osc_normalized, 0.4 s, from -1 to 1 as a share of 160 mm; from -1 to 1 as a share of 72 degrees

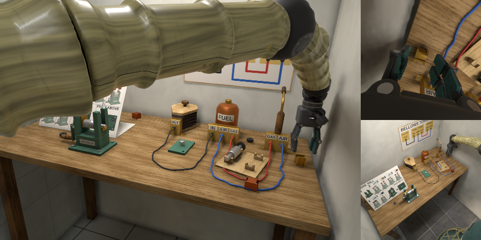R 883 -733 76, 0 0 -100, -5 100 0, 54. Base. Camera -70 -508 474, 91 23 -34, 26 -97 3

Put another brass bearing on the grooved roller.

[0.004, 0.003, -0.009, 0.000, 0.000, 0.000, 0.03, 0.000, 0.000, 0.000]
